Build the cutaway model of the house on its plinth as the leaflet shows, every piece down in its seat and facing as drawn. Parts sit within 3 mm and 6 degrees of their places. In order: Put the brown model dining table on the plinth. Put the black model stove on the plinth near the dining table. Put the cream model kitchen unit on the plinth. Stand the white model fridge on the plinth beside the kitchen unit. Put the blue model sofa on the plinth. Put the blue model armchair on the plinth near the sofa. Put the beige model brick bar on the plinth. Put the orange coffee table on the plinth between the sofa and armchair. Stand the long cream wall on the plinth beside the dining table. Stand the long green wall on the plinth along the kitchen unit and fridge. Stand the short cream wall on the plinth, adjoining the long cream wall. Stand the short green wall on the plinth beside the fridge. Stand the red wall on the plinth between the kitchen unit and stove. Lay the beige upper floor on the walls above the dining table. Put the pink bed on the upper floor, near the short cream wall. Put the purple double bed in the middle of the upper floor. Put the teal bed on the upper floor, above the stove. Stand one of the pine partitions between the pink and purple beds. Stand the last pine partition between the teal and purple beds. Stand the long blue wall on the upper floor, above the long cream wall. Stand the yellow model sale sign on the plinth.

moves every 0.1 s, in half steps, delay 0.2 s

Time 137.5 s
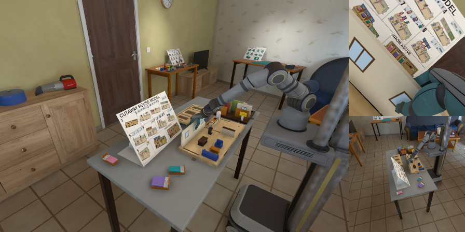C526 R536638488499600505419496558003t512532605i520547606m505548606e619543456

R500494502
R500488502500500500500
R500486502
hold
hold
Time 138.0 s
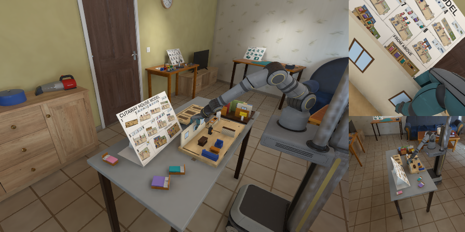C526 R536638488498600504419496558003t512532605i520547606m505547606e619544456

hold
R502498502498500502500
R502500502
Rt502513495
R500500500498500500500
R500502500
R500504500496500501500
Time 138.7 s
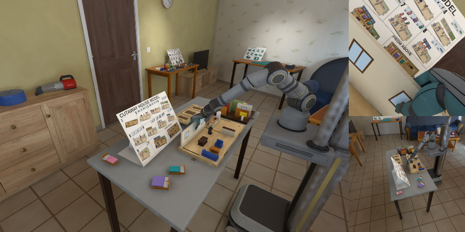C526 R536638488497600504419496558003t512532605i520547606m505547606e619543456

R502508502495500503500
R503512505495500503500
R504514503495500503500
R502512502
R500508500
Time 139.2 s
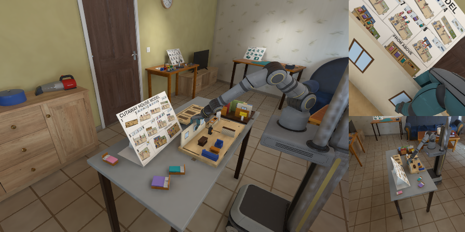C526 R536639488497600501419496558003t512532605i520547606m505547606e619544457

R500504500
hold
hold
R500500502t501510496i499495498m500494497
Rt500504499i500498499m500498499
Rt500499500i500501500m500501500
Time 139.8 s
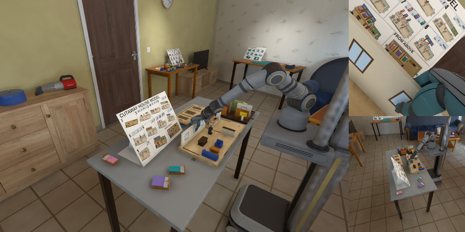C526 R536641488496600500419496558003t512531605i520547606m506547605e618544457

R500498500t500499500m500502500
Rt500499500i500502500m500502500
Rt500498500i500503500m500503500
Rt500495500i500506500m500505500
Rt501495500i500506500m500505500
R502500502i500504500
Ri500501500
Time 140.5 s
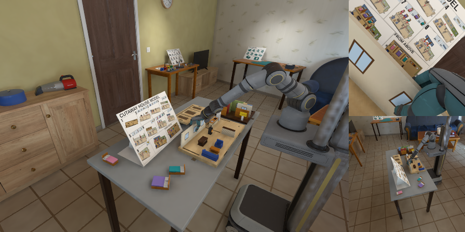C526 R536641488496600500419496558013t512527605i520553606m506552606e618544457

hold
hold
hold
hold
hold
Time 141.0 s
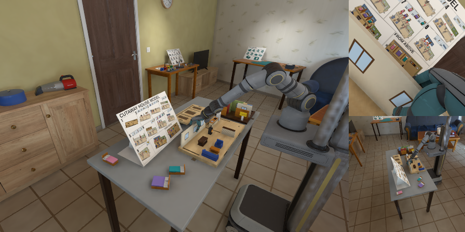C526 R536641488496600500419496558018t513524605i520555606m506555606e618544457

R500488502
R500476502
R500452502
R502430500
R504404503500502500500
R507390507500504500500t500498500i500501500m500501500
R519394525500510500500t500497500i500503500m500503500
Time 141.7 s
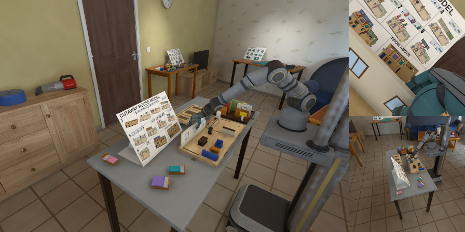C526 R536635488496600500419496558018t513524605i520555606m506555606e620541458

R534412543500518498500
R557440571500530498500
R575464596500540498500
R590482616500548498500
R601492628498554498500
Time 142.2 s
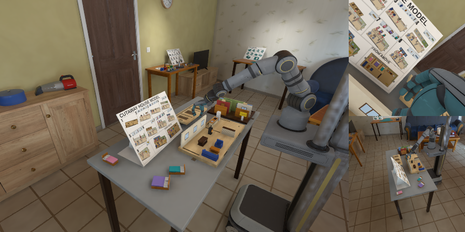C526 R540616493496600501424496565023t513521605i520558606m506558606e630530462

R606496632498556498500
R610498635500556498500
R610498633500556498500
R612500633500556498500
R613500631498556498500
